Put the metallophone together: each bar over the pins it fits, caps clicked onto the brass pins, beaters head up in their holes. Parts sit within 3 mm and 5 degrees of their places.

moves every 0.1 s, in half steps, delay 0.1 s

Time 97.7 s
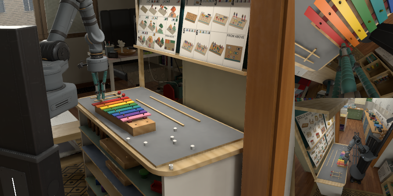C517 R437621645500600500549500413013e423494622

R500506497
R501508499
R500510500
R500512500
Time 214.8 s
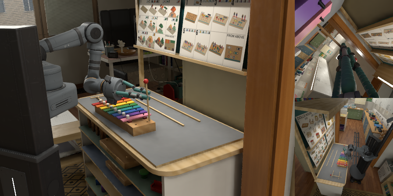C517 R496603584586507449551498586014e437539625

R500508500
R500508500
R500500500
R501500501
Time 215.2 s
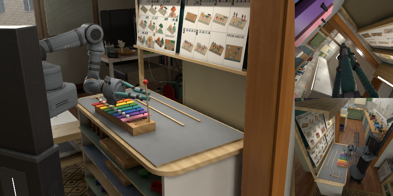C517 R496604584586506449552498586014e437541625

hold
hold
hold
hold
R500494500
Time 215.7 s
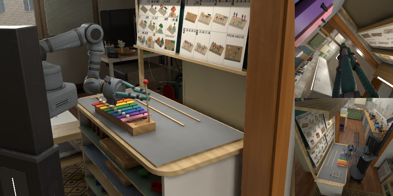C517 R496604584586507449552498586014e437540625

R500488500501500499500
R500490497
R500494497501500499500
hold
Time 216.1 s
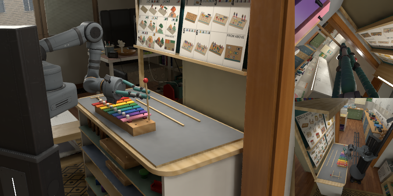C517 R496602584586507449551498586014e436538624

hold
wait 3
R501502499
R500506497
R500510497
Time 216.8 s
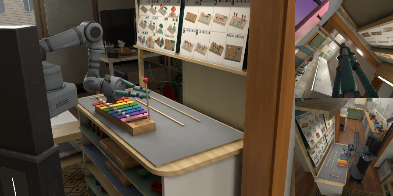C517 R496602584586507449551497586014e437539624

R500510500
R500510500
R500510500
R500500500
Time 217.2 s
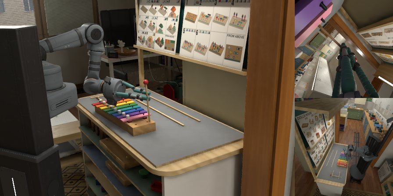C517 R496604584586506449552497586014e437541625

hold
hold
hold
hold
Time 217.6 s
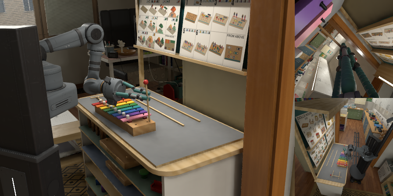C517 R496604584586507449551497586014e437540624

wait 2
R501498501
R501496501
R499496501
hold
R499502501
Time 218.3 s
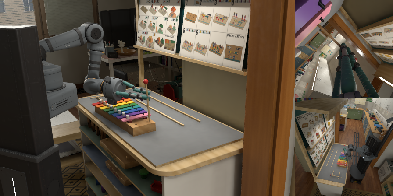C517 R496603584586507449551497586014e437540624

R500506500
R501508501
R501508501
R500500500500500500500
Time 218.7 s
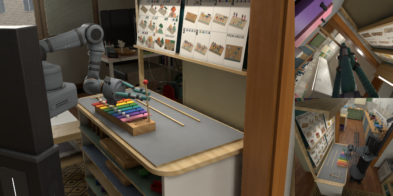C517 R496604584586507449552497586014e437541625

hold
hold
hold
hold
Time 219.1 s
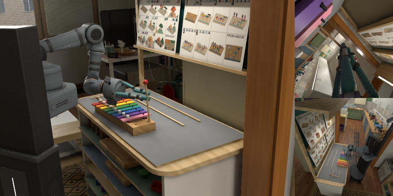C517 R496604584586507449552497586014e437541625

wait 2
R501498501
R501496501
R499496501
hold
